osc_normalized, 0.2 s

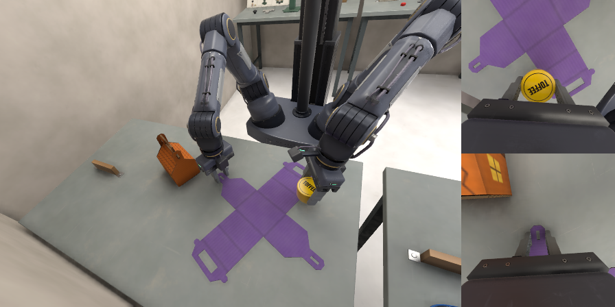R 516 -116 12, 1 0 -100, -94 33 0, 29. L 488 161 60, 13 -22 -97, -86 -51 0, 63. Base. Camera 825 202 570, -53 -44 -72, -49 86 -16

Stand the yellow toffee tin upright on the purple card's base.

[-0.227, -0.023, 0.001, 0.000, 0.000, 0.000, 0.56, -0.071, -0.222, 0.000, 0.000, 0.000, 0.000, -0.06, 0.000, 0.000, 0.000]
